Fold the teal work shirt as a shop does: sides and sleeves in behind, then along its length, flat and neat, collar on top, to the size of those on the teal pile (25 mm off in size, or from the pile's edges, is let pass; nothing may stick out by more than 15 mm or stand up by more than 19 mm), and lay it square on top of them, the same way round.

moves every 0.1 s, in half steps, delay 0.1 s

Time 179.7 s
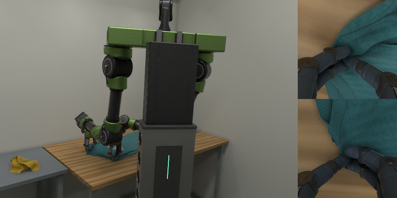C509 R454655619497600496566505575006t500488644i512511645m488512646e546600598 L409655652500600500560500580005t500512644i512490645m488488645e455603572

R495498491t500483501i500519501m500516501 L498500490t500521500i500474500m500479500
R497498492t500492500 L498500490t500510500i500480500m500485500
R497500492t500499500i500505500m500503500 L498500490i500487499m500490500
R497500492 L495500491t500497500i500502500m500501500
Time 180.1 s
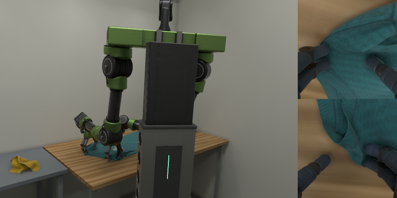C509 R453655618497600496566505575049t500466645i512533646m488533647e545600598 L408655651500600500560500580056t500536645i512462646m488465646e455603572

R495500491i500502500m500501500 L495500491t500486498i500516499m500512499
R495500491i500501500 L495498491t500474493i500526497m500522496
R495500491i500499500m500499500 L496498489t500469489i500528494m500526494
R495500491m500498500 L497498492t500480493i500519496m500518496
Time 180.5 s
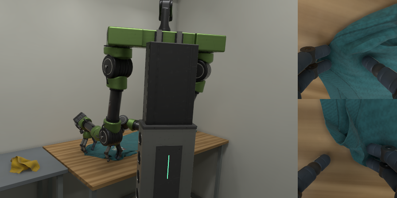C509 R452655617497600496566505575051t500467645i512535646m488535647e545599598 L407656649500600500560500580024t500519641i512477644m488478644e455603571

R495500491i500498500 L497498492t500494500i500509499m500509499
R497500492i500497500m500498500 L497498492t500505506i500500503m500500503
R497500492m500498500 L495498491t500507506i500497503
R495500491i500497500m500498500 L496498489t500506504i500497503m500497503
